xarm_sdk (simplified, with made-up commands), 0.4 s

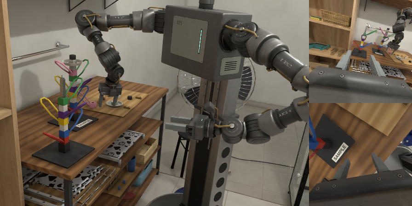R 320 -361 116, 3 -27 -96, -99 15 -7, 64. L 380 236 267, 57 -82 -8, -82 -57 0, 54. Base. Camera 1026 981 703, -57 -75 -35, -81 58 8
right.set_servo_cartesian([319.6, -360.9, 115.7, -175.7, -15.1, -99.7])
right.set_gripper_position(495)
left.set_servo_cartesian([379.9, 235.9, 267.0, -178.1, -85.4, -56.8])
left.set_gripper_position(417)
base.move(0.0, 0.0, 0.0)

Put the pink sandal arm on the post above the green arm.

right.set_servo_cartesian([284.7, -452.1, 89.5, -174.6, -16.5, -83.9])
left.set_servo_cartesian([379.4, 235.8, 266.9, -177.6, -85.4, -57.4])
base.move(0.2, 0.0, 0.0)
